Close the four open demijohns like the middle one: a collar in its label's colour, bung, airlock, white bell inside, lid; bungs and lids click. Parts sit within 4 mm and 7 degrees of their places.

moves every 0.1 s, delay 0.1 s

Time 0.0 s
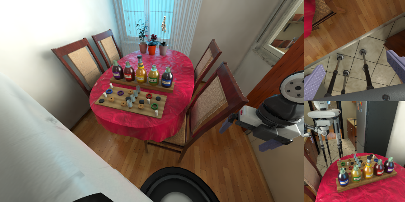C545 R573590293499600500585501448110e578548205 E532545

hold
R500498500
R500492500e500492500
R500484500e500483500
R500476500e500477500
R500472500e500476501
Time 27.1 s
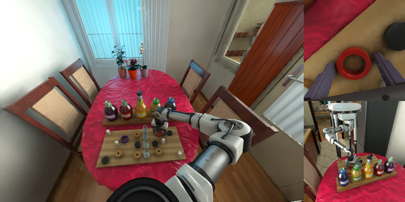C540 R509675362500600500594500465071e566580302 E489540

R500500500500500500481
hold
hold
hold
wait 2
R500497500500500500495
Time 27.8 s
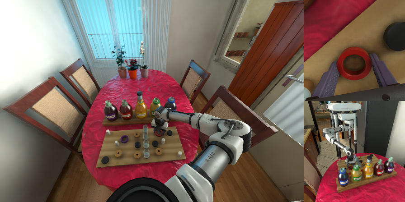C540 R509675362500600500594500465055e566580302 E489540

R499486500
R498472501e500482499
R493459503e498476501
R486452506e495474504
R478451508e490476509
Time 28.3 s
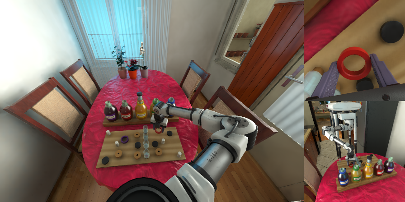C540 R507664363500600500594500465055e566575302 E489540

R473453512e485477514
R467457515e481482519
R462462517e476483523
R458467518e472486526
R456470519e469489527
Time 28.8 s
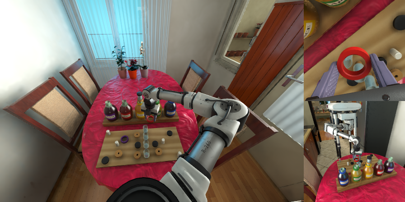C540 R491640370500600500594499465055e558563310 E489540

R456473521e467493527
R455475522e464493526
R455476524500500501500e461493525
R455478525e459495524
R456481528e456498523
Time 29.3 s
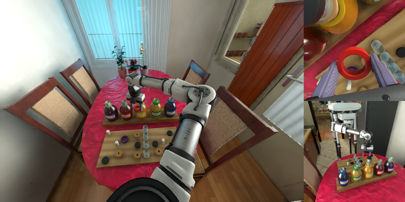C540 R468627382500600499594500465055e539559324 E489540

R457485531e452501522
R458491534e449505520
R461496534e448508518
R470502528
R480506520
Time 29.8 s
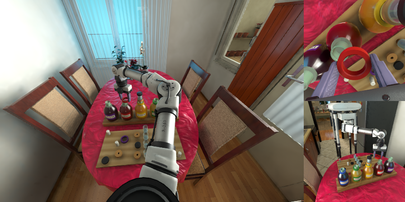C540 R446621398500600499594500465055e513560335 E489540

R490505511
R497502504
hold
hold
R501505500
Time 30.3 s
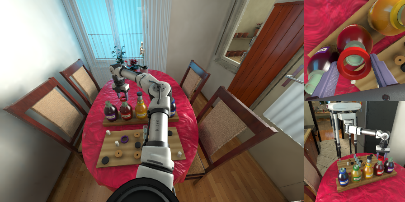C540 R442623402500600500594500465055e505563338 E489540

R501510499
R501513499
R500514500
R500515500
R500517500
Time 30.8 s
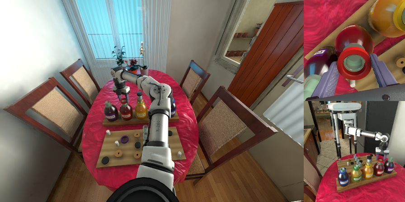C540 R443628402500600500594500465055e506565338 E489540

R500515500e501504500
R500512500
R500507500
hold
hold
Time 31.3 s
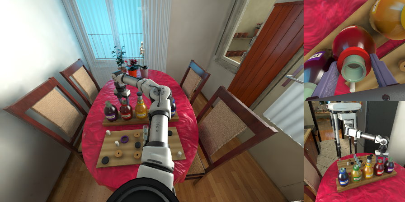C540 R443634402500600500594500465055e506568338 E489540

R500500500500500500512
hold
hold
hold
R500498500
R500486500
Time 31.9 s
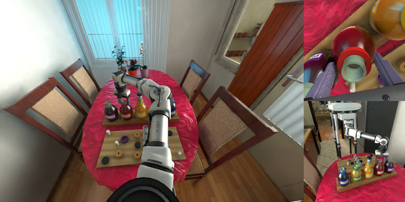C540 R443634402500600500594500465067e506568338 E489540

R500472498
R500464494
R500466488e506479495
R502483480e514484494
R502502472500500500504e521492494
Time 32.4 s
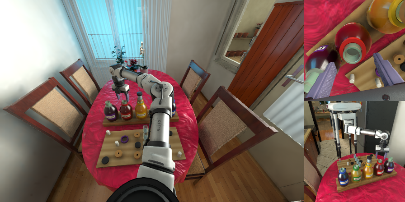C540 R443620399500600500594500465067e509560336 E489540

R503521465e527501494
R503531460e527505494
R503538458e526509494
R503540458e522511495
R503540460e518511496
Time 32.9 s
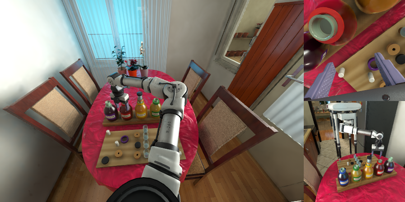C540 R444631381500600500594500465071e520561334 E489540

R503541460e515513497
R503542461e512514498
R503543462e508514499
R503544465500500500500
R502543468
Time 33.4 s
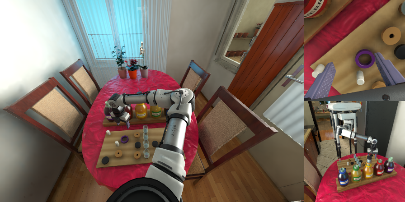C540 R446653360500600500594500465071e527568332 E489540

R502537476
R501528485
R501515494
R500505498
hold
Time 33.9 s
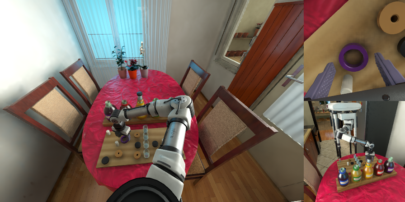C540 R446670349500600500594500465071e528577333 E489540

hold
R499507501e498500501
R499513501
R500515500
R500512500
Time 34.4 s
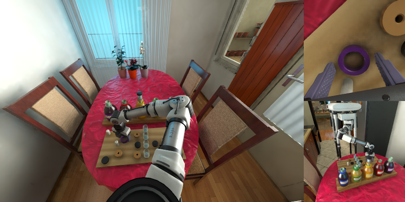C540 R446673349500600500594500465071e527577333 E489540

R500507499
hold
hold
R500500500500500500481
hold
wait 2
